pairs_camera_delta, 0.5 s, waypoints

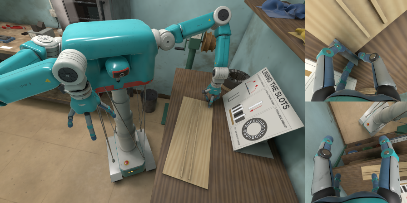R -210 64 520, -3 70 71, 95 -19 24, 126, tips 0 -73 123, 72 0 123, 0 72 123, -72 0 123. L 383 -14 985, 2 67 74, -95 -21 22, 18, tips 0 16 124, 41 0 123, 0 -16 123, -101 0 104. Base. Camera 1605, 3 -71 -71

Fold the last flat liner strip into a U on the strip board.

R: position x=+0 y=+0 z=+0 rotation rx=+0.1 ry=+0.0 rz=+0.0 thumb thumb_x=+0 thumb_y=+0 thumb_z=+0 index index_x=+0 index_y=+0 index_z=+0 middle middle_x=+0 middle_y=+0 middle_z=+0 ring ring_x=+0 ring_y=+0 ring_z=+0 | L: position x=-6 y=+15 z=-14 rotation rx=-2.0 ry=-0.5 rz=+0.4 grip=-3 thumb thumb_x=+0 thumb_y=-1 thumb_z=-4 index index_x=+0 index_y=+0 index_z=+0 middle middle_x=+0 middle_y=+3 middle_z=-1 ring ring_x=+0 ring_y=+0 ring_z=+0 | base forward=+0 left=+0 turn_left=+0.0
